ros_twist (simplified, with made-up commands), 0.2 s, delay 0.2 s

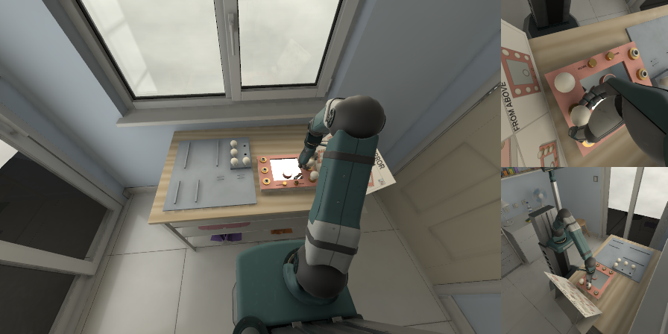R 546 -195 848, 23 -56 -80, -30 74 -60, 44, tips 15 17 124, 24 76 126, 6 77 125. Base. Head -5 52. Camera 15 166 1528, 61 -6 -79, -9 -100 0

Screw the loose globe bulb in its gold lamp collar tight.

twist: {linear: {x: -0.001, y: -0.002, z: 0.000}, angular: {x: 0.00, y: -0.03, z: 0.54}}
gripper: {position: 0.033}
thumb: {thumb_x: 0.000, thumb_y: 0.011, thumb_z: 0.000}
index: {index_x: 0.000, index_y: 0.004, index_z: 0.000}
middle: {middle_x: 0.005, middle_y: 0.015, middle_z: 0.001}
cmd_vel: {linear: {x: 0.000, y: 0.000}, angular: {z: 0.00}}
head: {pan: 0.00, tilt: 0.00}
